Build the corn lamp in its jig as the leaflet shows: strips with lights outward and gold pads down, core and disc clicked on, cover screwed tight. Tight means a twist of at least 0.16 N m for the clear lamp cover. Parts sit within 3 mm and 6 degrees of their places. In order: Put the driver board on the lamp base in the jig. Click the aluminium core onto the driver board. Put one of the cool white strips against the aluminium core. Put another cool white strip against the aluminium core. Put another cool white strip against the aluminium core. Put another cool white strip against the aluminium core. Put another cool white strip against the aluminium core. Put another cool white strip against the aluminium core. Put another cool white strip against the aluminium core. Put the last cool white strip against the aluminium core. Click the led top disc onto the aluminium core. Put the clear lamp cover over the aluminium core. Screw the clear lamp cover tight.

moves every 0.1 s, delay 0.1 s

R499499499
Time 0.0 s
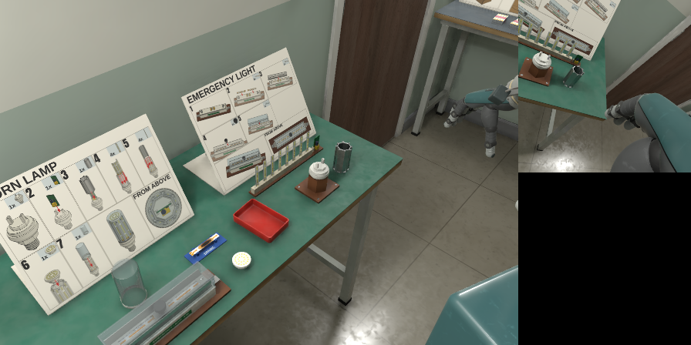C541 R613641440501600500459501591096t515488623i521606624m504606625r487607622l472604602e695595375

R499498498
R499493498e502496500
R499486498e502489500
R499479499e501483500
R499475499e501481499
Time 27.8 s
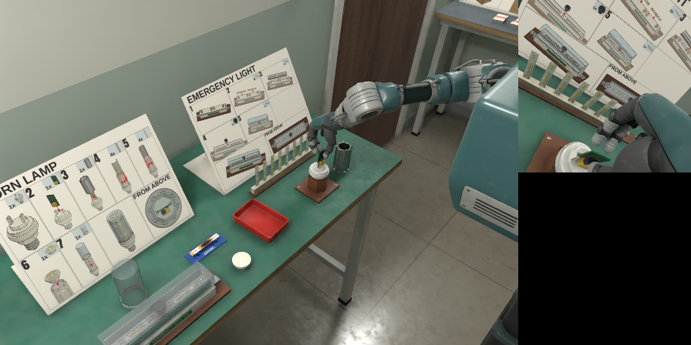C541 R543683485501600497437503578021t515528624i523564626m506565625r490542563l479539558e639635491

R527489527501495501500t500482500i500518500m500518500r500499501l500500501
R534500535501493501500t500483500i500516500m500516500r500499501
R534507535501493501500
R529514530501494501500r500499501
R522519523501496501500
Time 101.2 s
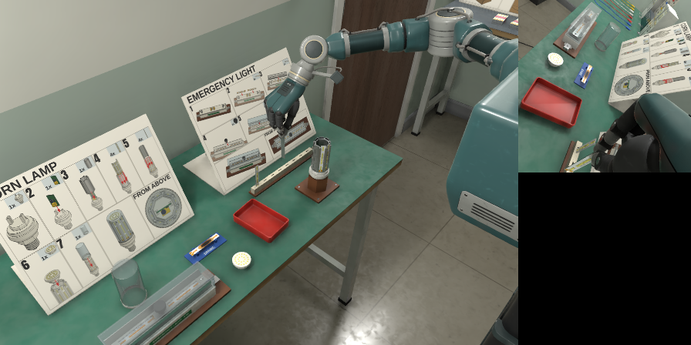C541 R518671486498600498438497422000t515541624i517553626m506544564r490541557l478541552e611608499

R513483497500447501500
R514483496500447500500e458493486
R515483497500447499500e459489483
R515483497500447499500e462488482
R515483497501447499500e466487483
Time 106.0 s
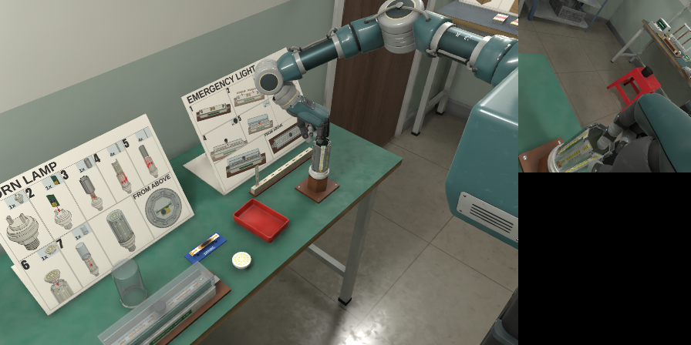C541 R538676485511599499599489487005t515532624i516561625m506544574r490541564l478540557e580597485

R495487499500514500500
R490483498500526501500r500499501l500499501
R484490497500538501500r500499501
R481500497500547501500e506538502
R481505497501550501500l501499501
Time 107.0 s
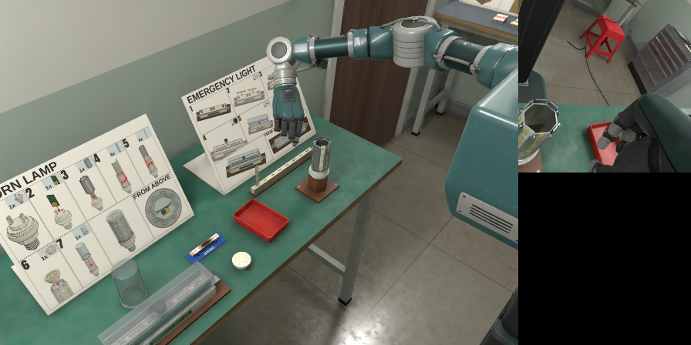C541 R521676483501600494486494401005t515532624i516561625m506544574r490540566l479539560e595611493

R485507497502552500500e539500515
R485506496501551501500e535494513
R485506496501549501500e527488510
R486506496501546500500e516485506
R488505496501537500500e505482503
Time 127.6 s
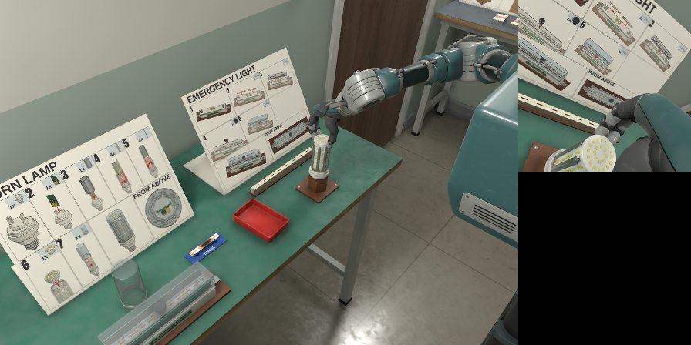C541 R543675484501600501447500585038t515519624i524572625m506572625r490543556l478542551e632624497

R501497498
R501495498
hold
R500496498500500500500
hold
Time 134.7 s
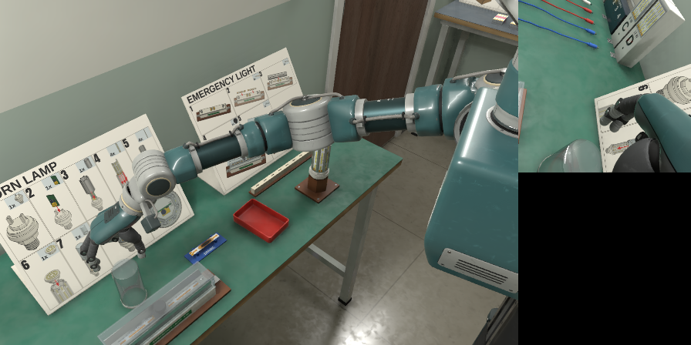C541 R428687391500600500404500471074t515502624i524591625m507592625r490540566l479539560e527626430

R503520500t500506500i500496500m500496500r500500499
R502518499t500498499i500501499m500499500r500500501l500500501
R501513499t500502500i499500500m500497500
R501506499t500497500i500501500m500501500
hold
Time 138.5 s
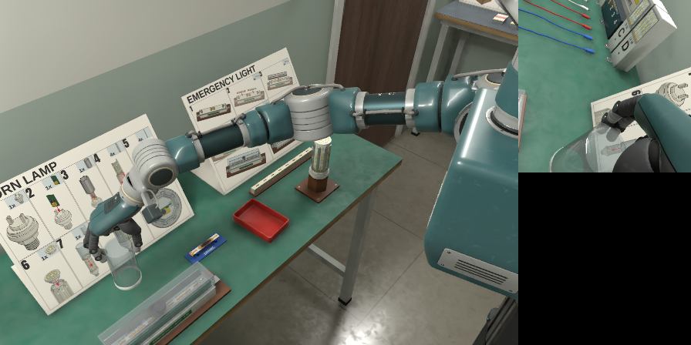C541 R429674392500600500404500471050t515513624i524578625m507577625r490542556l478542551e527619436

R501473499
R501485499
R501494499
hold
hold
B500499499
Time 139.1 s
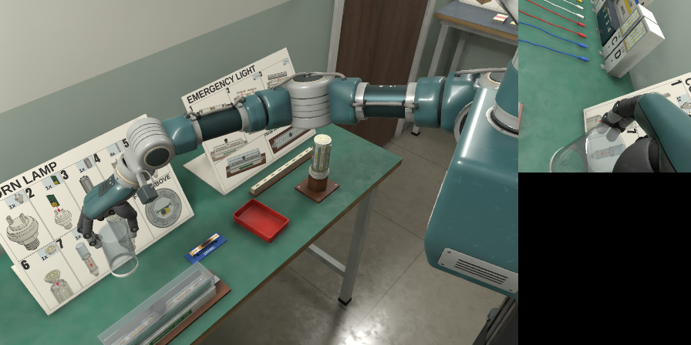C541 R429667392500600500404500471050t515513624i524578625m507577625r490542556l478542551e526616437

B498493490
B495481473
B492469455
B490460442
B489457438
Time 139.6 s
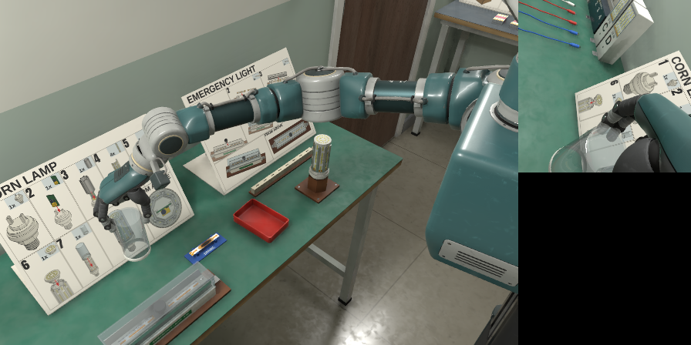C541 R439667413500600501402500480050t515513624i524578625m507577625r490542556l478542551e545616453

B489460442
B491468453
B494479469
hold
hold
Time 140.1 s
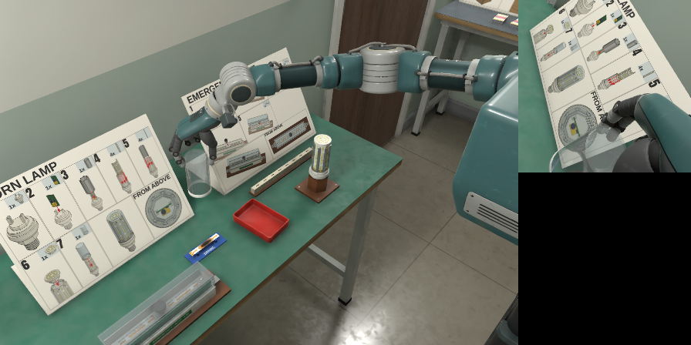C541 R465667452499600500400499498050t515513624i524578625m507577625r490542556l478542551e570616469

R498501498
hold
hold
hold
hold
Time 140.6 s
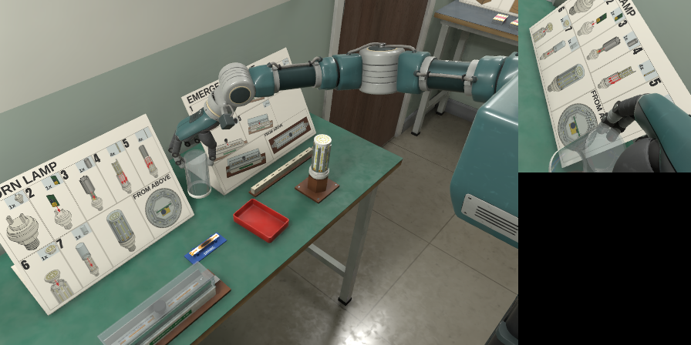C541 R463667451500600500400500497050t515513624i524578625m507577625r490542556l478542551e569616469

hold
hold
R512496503500498500500
R525492509500493500500
R537489515500480500500
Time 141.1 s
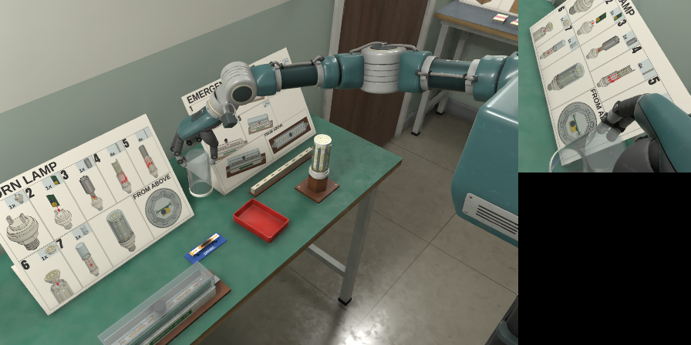C541 R466666452500600500400500495050t515513624i524578625m507577625r490542556l478542551e573616474

R543487517500467500500
R544487517500458500500
R543487516500454500500
R543487515500452500500
R543486515499450500500e503493504
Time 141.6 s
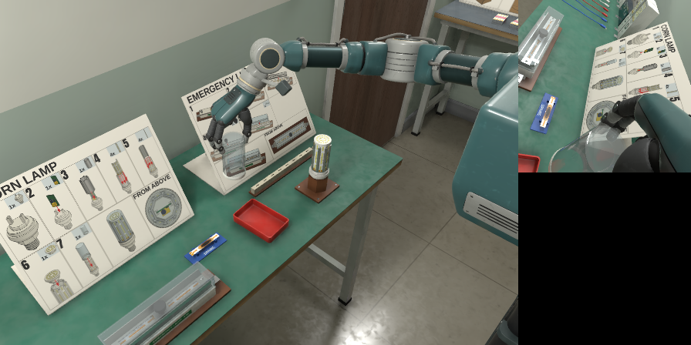C541 R489660462500600502425501434050t515513624i524578625m507577625r490542556l478542551e587618485

R542487515499448500500e496488500
R541487515499448500500
R542488514500448500500
R542487515500448500500
R543486515500448499500e495476501
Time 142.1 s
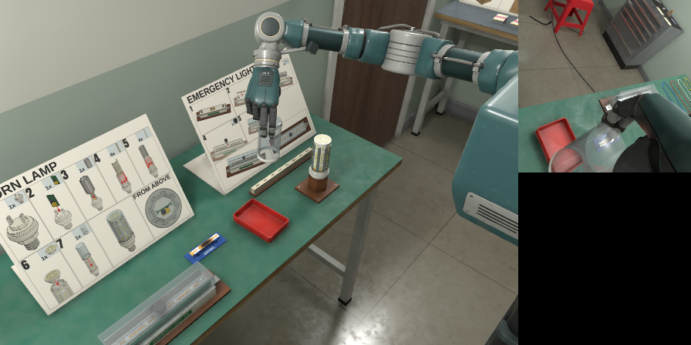C541 R511654471498600501509501400050t515513624i524578625m507577625r490542556l478542551e585612485

R543486515500448499500e503460507
R544487517501451499500
R544490517501456499500
R539493514500463499500e517460509
R533496511500471498500e515464506
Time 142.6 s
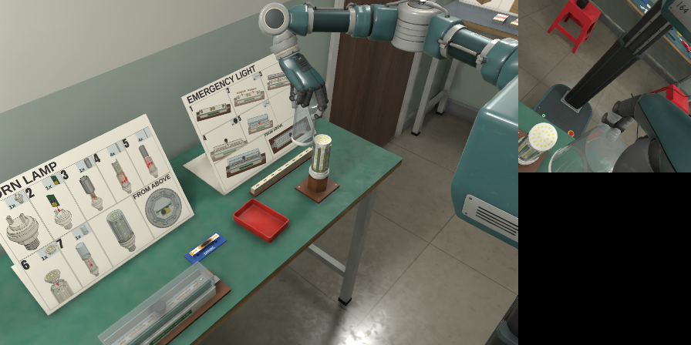C541 R534648480499600500582501443050t515513624i524578625m507577625r490542556l478542551e593593491

R524500508500482499500e512480505
R516504505500491499500e508491503
R508504503
hold
hold
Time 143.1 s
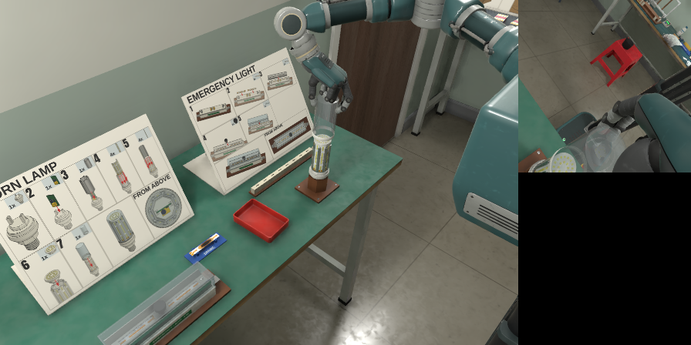C541 R543649484500600499593500464050t515513624i524578625m507577625r490542556l478542551e597587493

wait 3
R500500498
hold
hold
R500499498
hold
hold
R499502497501500500500
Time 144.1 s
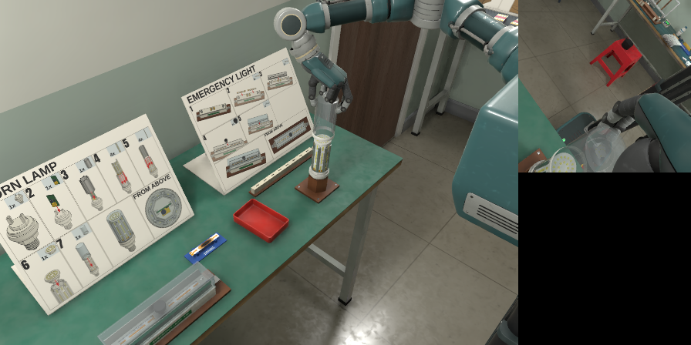C541 R543649484500600499593499464050t515513624i524578625m507577625r490542556l478542551e597587493

R499505496503500499500e494497497
R499508497e493495496
R500508498e494496497
R501509499
R501509499
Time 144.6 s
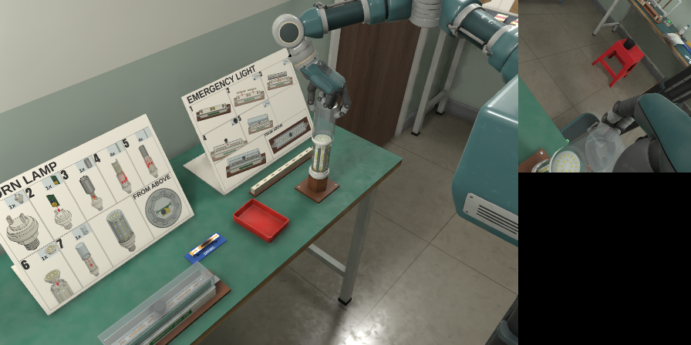C541 R543653484501600502593499464050t515513624i524578625m507577625r490542556l478542551e595585491

R500510499
R500509498
R500505498
Rt500518497r500501500
hold
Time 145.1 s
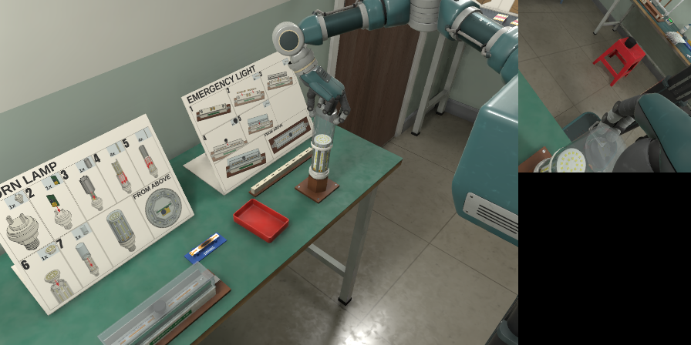C541 R543657484501600502593499464050t515513624i524578625m507577625r490542556l478542551e595588492

hold
R501512499
R501526500501500499500
R501535500e493519498
R500535499e493516497
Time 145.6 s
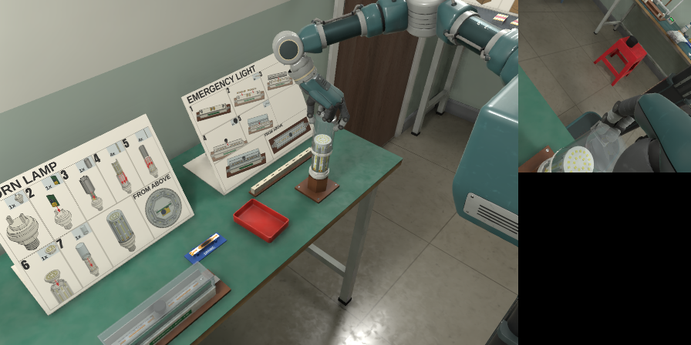C541 R543666484502600502593499464050t515513624i524578625m507577625r490543556l478542551e593593491

R500531498
R500524498
R500516498
R500511499
R500505499
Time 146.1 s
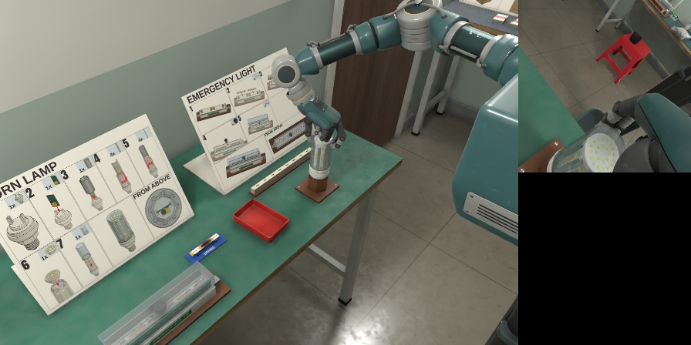C541 R543678484502600502593499464050t515513624i524578625m507577625r490543556l478542551e591599490

hold
hold
R500502499500522500500
R499502498500545500500e517509508
R499502499499555501500
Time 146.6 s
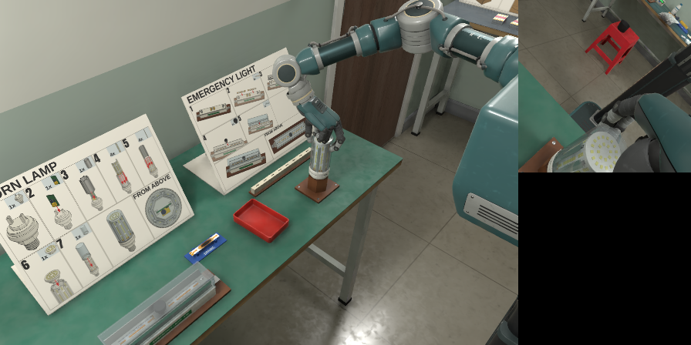C541 R543678484503600502578499437050t514513624i524578625m507578625r490543556l478542551e595601492

R499502499499555501500t503518498e532505514
R499503500499555500500
R499503500500555500500e543502514
R500503500500556500500
R500503500499556500500e552495510
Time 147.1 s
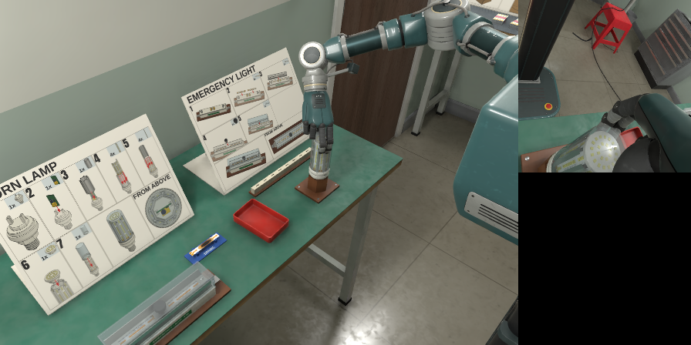C541 R543679484503600500488500401050t516513624i524578625m507577625r490543556l478542551e615602499

R501502500499556501500
R501502500500554501500
R501502500499548501500
R501502499499541500500
R500502499500536500500e505468498
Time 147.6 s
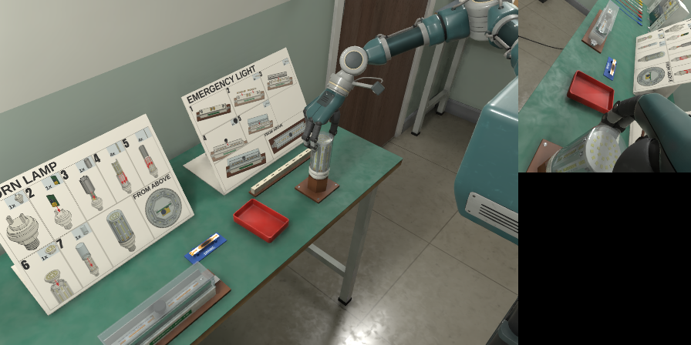C541 R543679484501600498414499448050t516513624i524578625m507577625r490543556l478542551e635595501

R500502498500526500500
R500502498500517501500
R500502498500513501500
R500502498500512500500
R500502498500511500500e483476495
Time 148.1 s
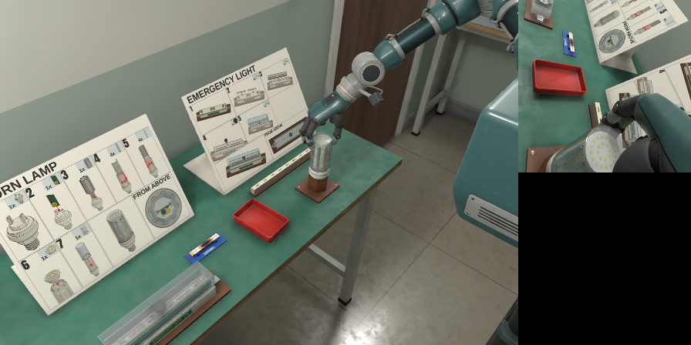C541 R543679484499600498402499480050t516512624i524577625m507576625r490543556l478542551e630579499

R501502497500510500500t500519498i499492499m499492499e493489498
R501502497499511500500e505506502
R501502497499512500500
R501502498500511500500
R501502498500514500500
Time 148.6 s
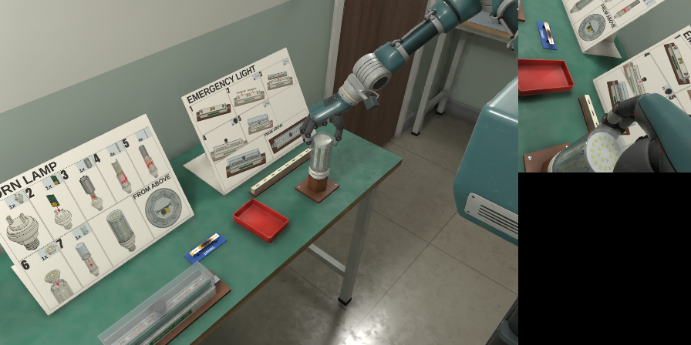C541 R543679484499600498400499500050t514512624i524577625m506577625r490543556l478542551e633582500

R501503498500526500500
R502503499500538500500
R502502499500547500500t504519498e495531502
R501502499500552500500
R500503498500555500500e462519499
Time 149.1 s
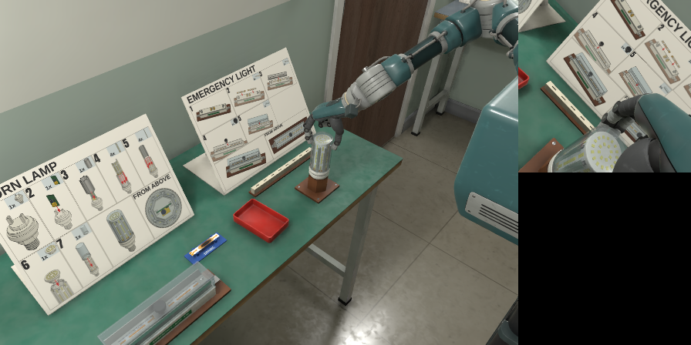C541 R543678484498600499423499564050t515512624i524578625m506577625r490543556l478542551e633598501

R500503498500555500500
R500503498501555500500e450515493
R500503498501556499500
R500503498500556499500
R501503498500555499500e464521487
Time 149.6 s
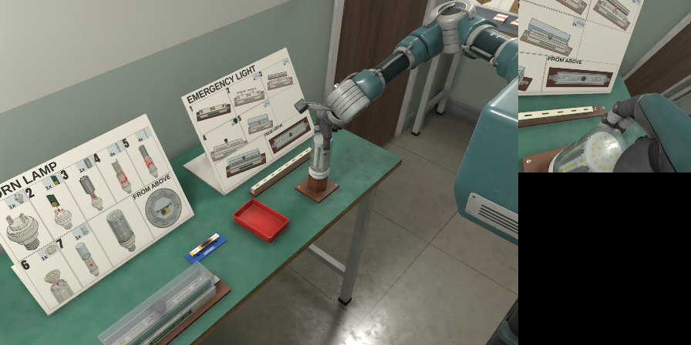C541 R543679484497600501513499599050t514512624i524577625m506577625r490543556l478542551e610607497

R502502498500541499500
R501502498500520499500
hold
hold
hold
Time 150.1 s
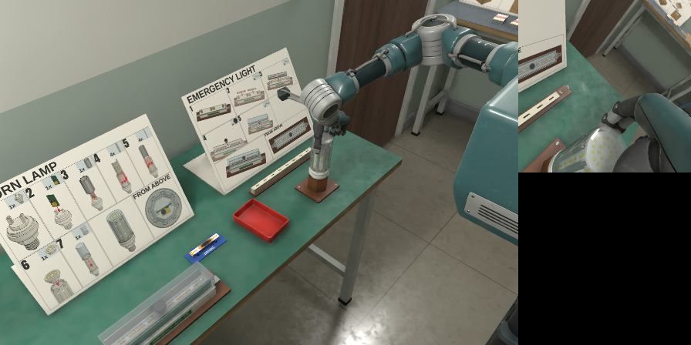C541 R543679484498600502548499588050t515512624i524578625m506577625r490543556l478542551e604610495

Rt502513499i499494500m500494499
R500501499t501504500i500498500m500498500
R500500500499500499500t500499500i500501500m500501500e498496500
R499500500498496499500t500499500i500501500e498489501
R498500499499478499500t500499500i500502500m500502500e507481505
R498499499500458500500t500498500i500503500m500503500
R500498498500448500500t500494500i500507500m500509500r500499502l500499501
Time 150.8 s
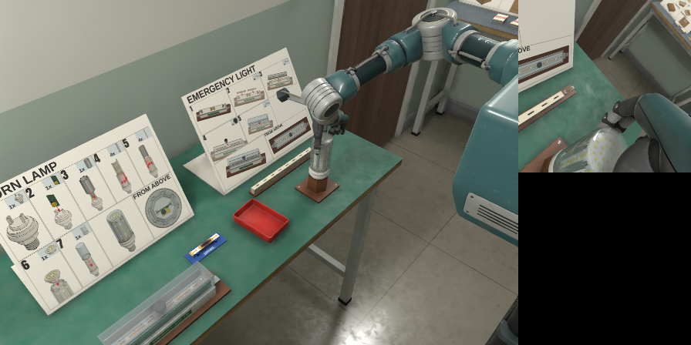C541 R542679485500600500528500596054t514510624i524579625m506579625r490543556l478542551e607604497

R501498498500446500500t500495500l500499504
R500499498501445500500t501498500r500498506l500499503
R500499498501445501500t501501500i500502500m500501500r500499504l501499505e548487507
R500499498500445501500l500500503
R500498498500446501500r500500502l500500503
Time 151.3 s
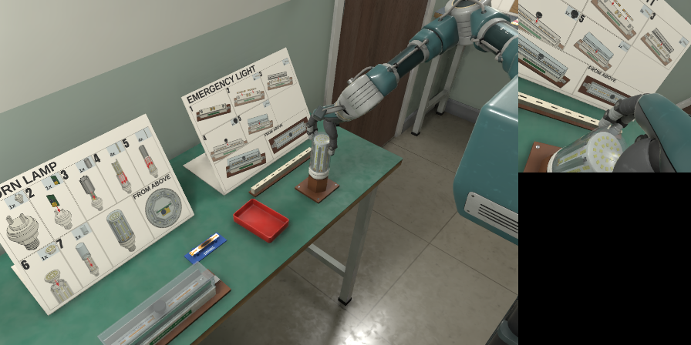C541 R543679484501600501434500575066t515506624i524586625m506587625r490541561l478540555e630597501

R500499498500451501500t500501500r500500502l500500502e526481499
R499499499500455501500r500500502
R498498499500463501500r500500502
R498498499499474501500r500500502l501500501
R499499499499483500500r500500502e484472496
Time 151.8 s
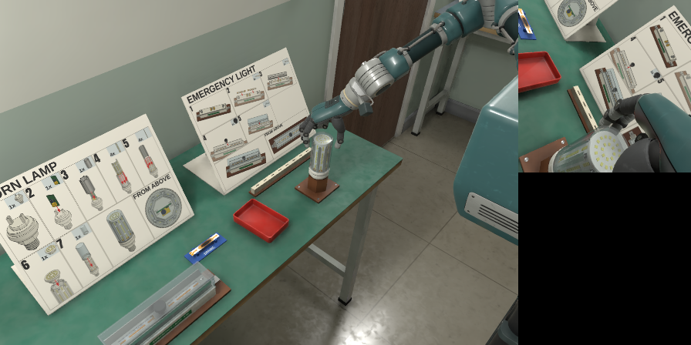C541 R543679484500600501400500504065t515507624i524586625m506587625r490541564l478540558e635585500

R499499499500486500500e484476496
R500499499501486500500l500499501e488485497
R500500499501486500500
R500500499500486500500
R500500498500485500500
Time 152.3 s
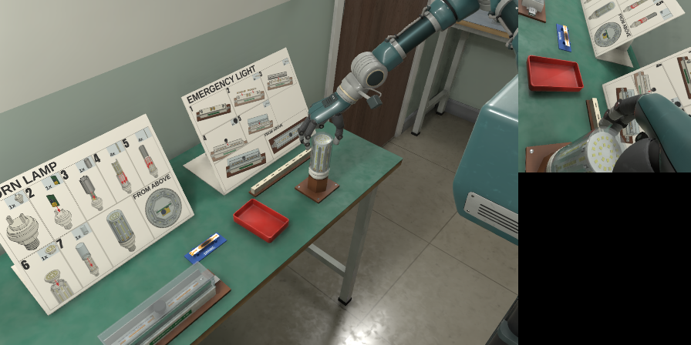C541 R543679484500600501403501477065t515507624i524586625m506587625r490541566l478539559e631581500

R501500498500479500500e518542505
R501500498500470500500e514549504
R501500498500465500500
R500500498500459501500e484530500
R499499497500451501500
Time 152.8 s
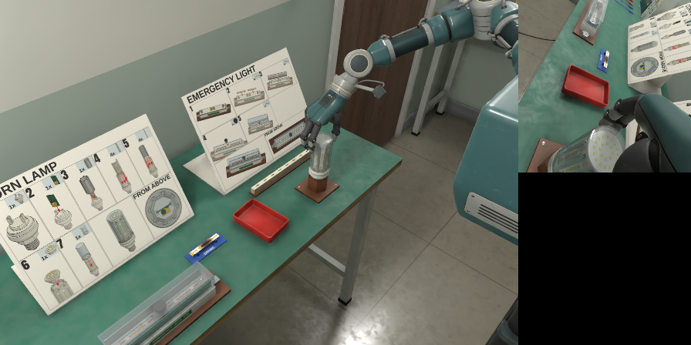C541 R543679484500600501425501433065t515507624i524586625m506587625r490541566l478539560e633601501

R500499497500446500500
R500499498501445500500e453509493
R500500498501445500500
R501500498501445500500e451499488
R501501498502445499500e452492486
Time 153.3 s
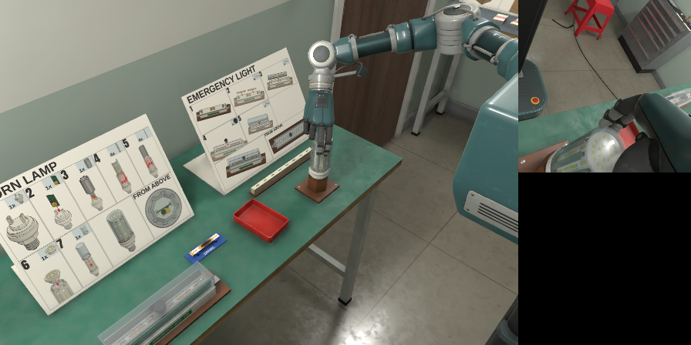C541 R543679484499600499514499401065t515507624i524586625m506587625r490541566l478539560e610606497

R501499499502445500500
R501498500502445500500e463491486
R502499501503446500500t500501500i500499500m501499500
R501498501503461499500t500505500i500495500m501495500
R501499501502483499500
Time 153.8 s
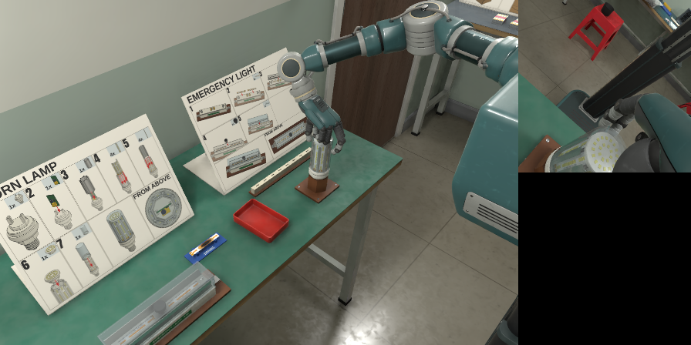C541 R543679484499600499590500457064t515507624i524586625m506586625r490541566l478539560e594602492

R500499501t500505500i500495500m500495500
Rt500499500i500495500m500495500
Rt500499500i500495500m500495500
Ri500495500m500495500
Ri500499500m500494500
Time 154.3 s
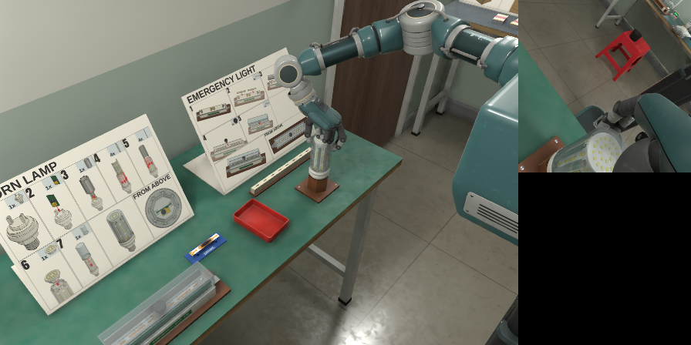C541 R543678484500600500593500463054t515509624i524578626m507578626r490541566l478539560e594602492

Rt500505500i500499500m500498500
Rt501513499i500496499m500497498r500500498l501500498
Rt501519498i499492499m499494498r500500497
R500501498500515500500t501518498i499491499m499492498l501501497
R500501497500536500500t501518498i499489499m500490498r500500497e513507506
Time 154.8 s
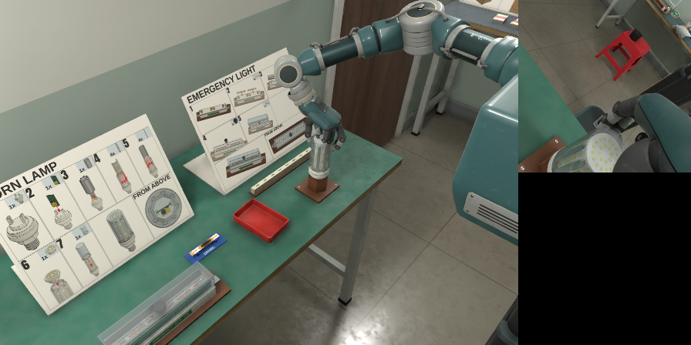C541 R543679484500600500592500461050t515512624i524578625m506577625r490541564l479539558e594602492

R500501498500549500500m500489498r500500497l501500498
R499501499500552500500t502518498l500500498e528505511
R499502499499552500500r500500497l500500498
R499502499499553501500e538502513
R499502500500553501500r500501497l500501498
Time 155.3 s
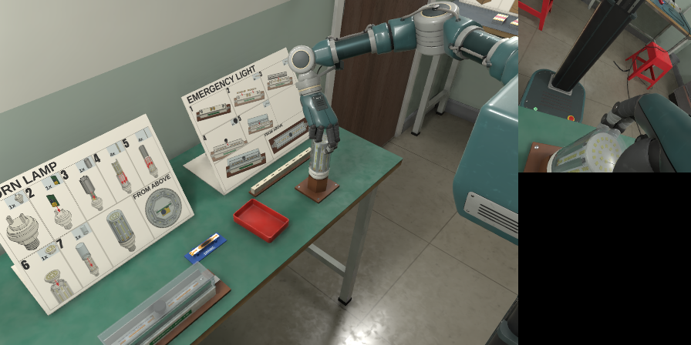C541 R543679484500600500528500404050t515512624i524577626m506576625r490541560l479540554e610604498

R500502500500553500500
R500502500499553500500e547497507
R501502500500552501500m500491498r500501498l500501498
R501502500500549501500e539489502
R501502499500544501500
